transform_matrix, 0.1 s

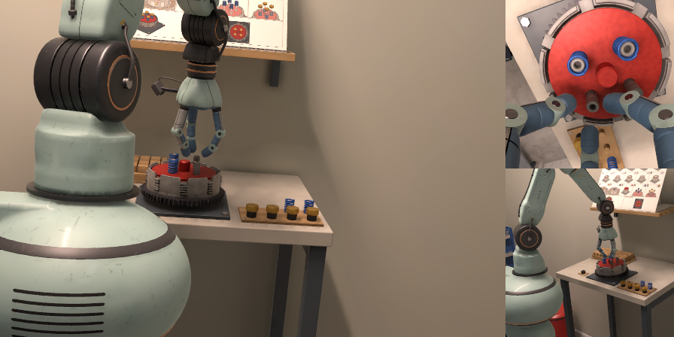R 343 -172 128, 3 1 -100, 67 -74 1, 29, tips 0 -23 146, 20 11 146, -19 11 146. Base. Camera -1035 -135 431, 97 -11 -24, -9 -99 9
matrix: 0.739 0.674 0.029 0.343 0.674 -0.739 0.010 -0.172 0.028 0.012 -1.000 0.128; gripper: 0.029; thumb: 0.000 -0.023 0.146; index: 0.020 0.011 0.146; middle: -0.019 0.011 0.146
base: 0.000 0.000 0.000

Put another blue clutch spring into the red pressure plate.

matrix: 0.788 0.616 0.024 0.340 0.616 -0.788 0.001 -0.225 0.020 0.014 -1.000 0.119; thumb: 0.000 -0.022 0.146
